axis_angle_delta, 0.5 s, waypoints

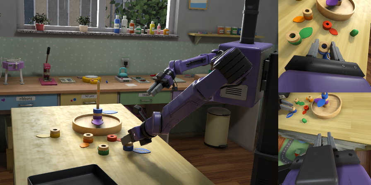R 489 11 141, 29 76 -58, 93 -36 0, 20. L 376 429 40, 76 -29 -58, -36 -93 0, 38. Camera -254 1569 543, 45 -86 -23, -88 -47 6

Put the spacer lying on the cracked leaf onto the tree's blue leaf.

right position: 0.0 0.0 0.0
left position: 11.4 -6.8 15.2; rotation: -0.02 0.02 1.00 12.8; gripper: 2.8
